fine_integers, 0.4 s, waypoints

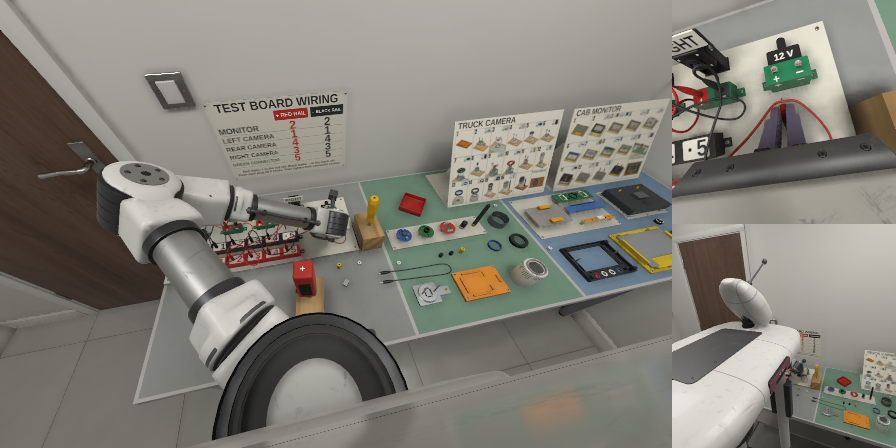R 721 -80 36, 61 -1 -79, -1 -100 0, 8. Base. Head -11 52. Camera 243 -15 659, 60 -12 -79, -20 -98 0
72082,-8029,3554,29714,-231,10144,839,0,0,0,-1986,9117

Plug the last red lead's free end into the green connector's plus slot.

73405,-8103,3554,29721,-206,10142,38,-1,1,-2,-1976,9113
